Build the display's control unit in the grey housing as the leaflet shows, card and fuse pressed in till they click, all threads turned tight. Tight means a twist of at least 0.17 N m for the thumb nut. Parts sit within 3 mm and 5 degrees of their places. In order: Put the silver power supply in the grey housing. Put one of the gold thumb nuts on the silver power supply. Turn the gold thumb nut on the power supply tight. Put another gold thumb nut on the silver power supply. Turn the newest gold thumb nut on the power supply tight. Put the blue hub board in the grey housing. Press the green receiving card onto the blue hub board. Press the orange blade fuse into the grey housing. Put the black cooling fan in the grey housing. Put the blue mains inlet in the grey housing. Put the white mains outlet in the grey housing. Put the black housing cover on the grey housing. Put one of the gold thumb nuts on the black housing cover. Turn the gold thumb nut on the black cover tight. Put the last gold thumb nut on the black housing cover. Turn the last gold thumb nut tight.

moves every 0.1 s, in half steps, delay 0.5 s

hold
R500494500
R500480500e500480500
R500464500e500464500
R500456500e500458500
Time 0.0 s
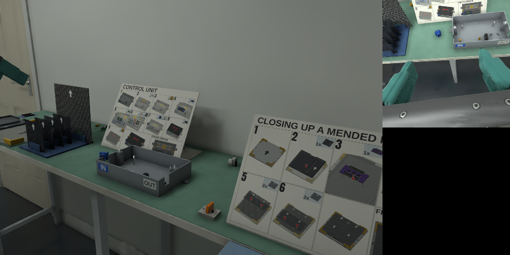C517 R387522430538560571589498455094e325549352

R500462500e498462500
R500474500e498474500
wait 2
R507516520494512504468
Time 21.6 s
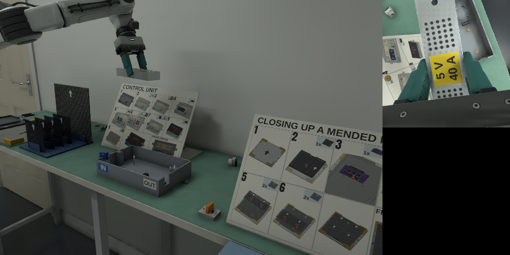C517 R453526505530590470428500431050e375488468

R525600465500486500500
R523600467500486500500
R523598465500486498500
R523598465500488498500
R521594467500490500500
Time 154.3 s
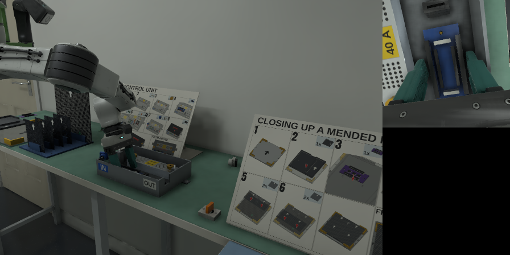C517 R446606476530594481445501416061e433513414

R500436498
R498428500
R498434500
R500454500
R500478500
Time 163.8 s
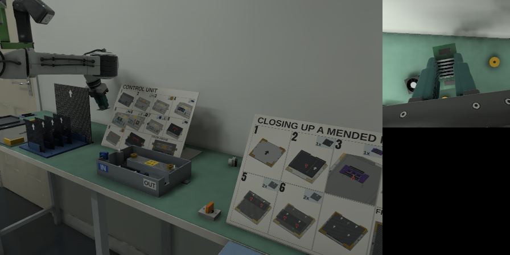C517 R387577614516590540593500464025e419519519

R545468399500536500500
R550488388498538500500
R550498386498538500500
R548502386498540500500
R550502386498542500500e538498425
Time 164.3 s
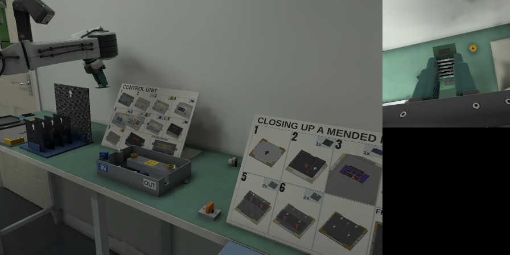C517 R391549605526590534580500440025e420501517

R550502386498542500500e534498423
R548502386500542500500e525472415
R548502384500542500500e519462409
R548504384498542502500e519478405
R548512386498542502500
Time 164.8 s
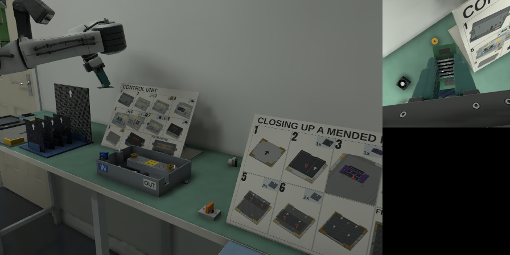C517 R404546575536590523554500416025e432495498

R546520388500540500500e509486406
R544530389500540500500e501478404
R543540391498540502500e501494406
R541550397498538502500
R541558401500536500500
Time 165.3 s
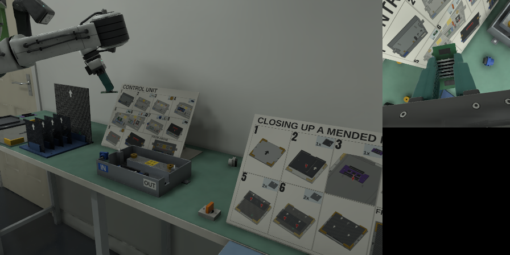C517 R417547544542590508518500402025e439490474

R539562405500534500500
R537562407500532500500
R537562407500530500500
R537564407500528500500
R535568409500524500500
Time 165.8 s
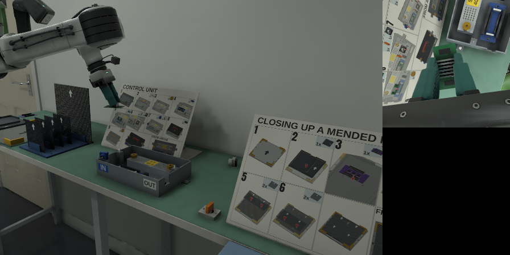C517 R429557515542590492481500402025e440489449

R533572417500522500500
R526576433500516500500
R518578451500508500500
R509568474
R504556490
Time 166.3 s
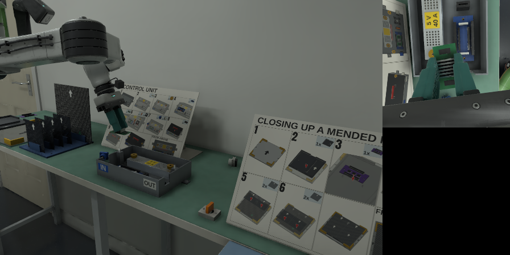C517 R440575490538591481454500411025e437499426

R502540498
R500526500
hold
R500502500
hold
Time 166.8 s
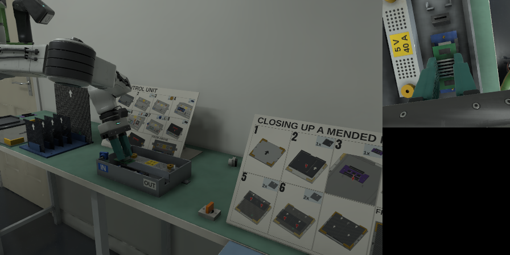C517 R445595476536591477446500416025e432510413

hold
hold
hold
hold
R500502502
R502506502498502498500
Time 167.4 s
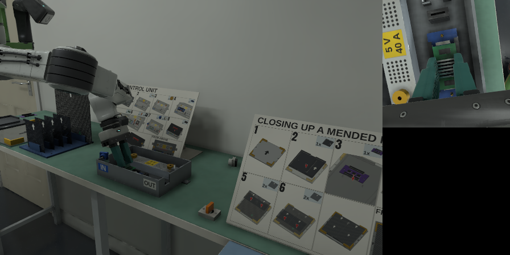C517 R445600476536591477446500416025e433515413

R502508502
R500510500500500500500
R498510500
R500510500
R500508500
R500510500
R500512500
hold
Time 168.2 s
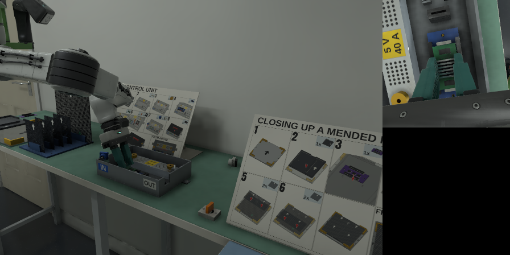C517 R446602476536590477445500416025e433516414

hold
R500504500
R500500500500500500510
R500498500500500500508
hold
hold
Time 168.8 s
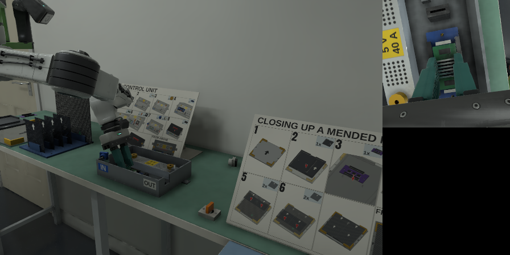C517 R445603476536590476445500416025e433517415

R500496500
R500486500
R500474498
R498456498
R500440500
R500440500
R498450500
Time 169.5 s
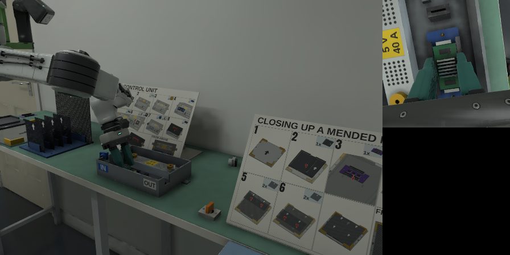C517 R446602476536590476445500416033e433516415

R498470500
hold
hold
hold
hold
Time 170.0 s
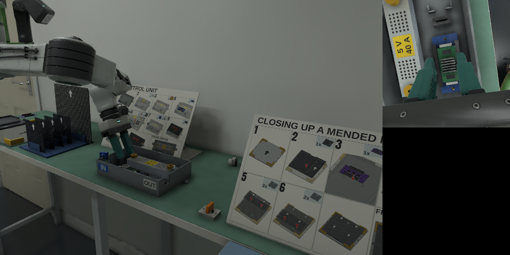C517 R445590476536590477445500416033e432508413

R521500481502500500523
R545498463504500498500
R562498448510498498500
R574500442516496497500
R580498435518496495500e440496426
R580498435516496493500e444498436
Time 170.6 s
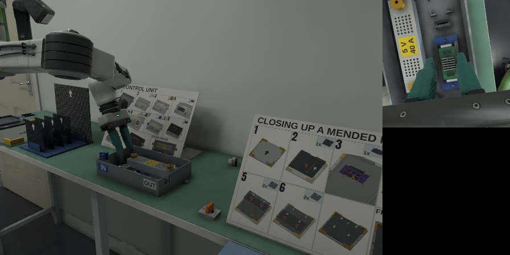C517 R445587476536590476445500416033e432506412

R580498435e459500455
R580498433500500496500e477500477
R580500433496500496500e488500488
R580498429494500496500
R580500427488502498500
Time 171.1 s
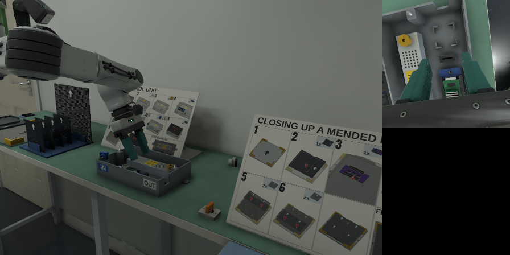C517 R462587462538592486447509416052e420505395

R578498429484504499500
R578498431484504501500
R576498432486504500500
R562498444490502500500
R543498463
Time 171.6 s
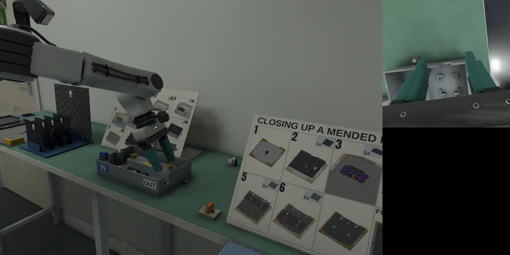C517 R484587444541590488448512415056e414505389

R521500481
hold
hold
hold
R500498500
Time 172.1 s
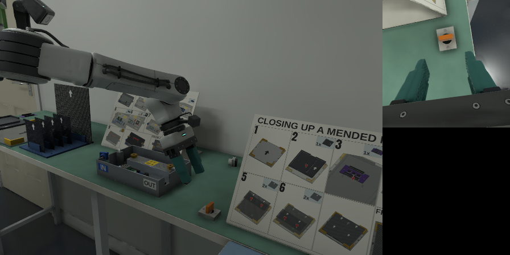C517 R504586426540588475446501416056e419506394

hold
hold
R500500500
hold
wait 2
R500500502
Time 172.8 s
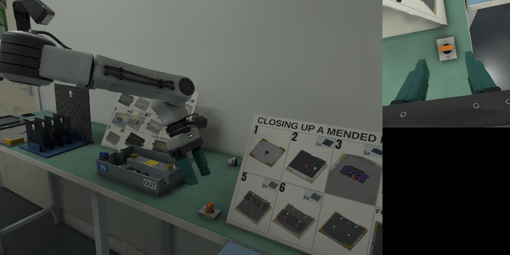C517 R507586423540588475446501416056e419507394

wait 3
R516518489500500502500
R531538479502500504500
R535554479502500506500
R527558481502500506500
R518556489
R508546496502500500500
